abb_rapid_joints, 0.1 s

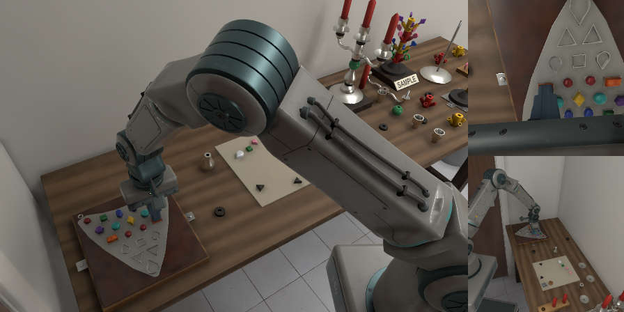R joints 16 50 -20 96 25 39 13, 531 -269 50, 0 1 -100, 88 47 1, 0. Torso joints 517. Base. Camera 381 229 746, -4 -70 -71, -100 3 2
MoveAbsJ [16.1,49.5,-19.5,96.4,25.1,38.7,12.8], vmax, fine, tool0;
g_MoveTo 0.0;
Set_torso [516.7];
Set_base [0.0,0.0,0.0];

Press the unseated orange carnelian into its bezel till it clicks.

MoveAbsJ [16.3,47.6,-20.0,97.3,24.4,39.1,12.1], vmax, fine, tool0;
g_MoveTo 24.0;
Set_base [-0.2,0.0,0.0];
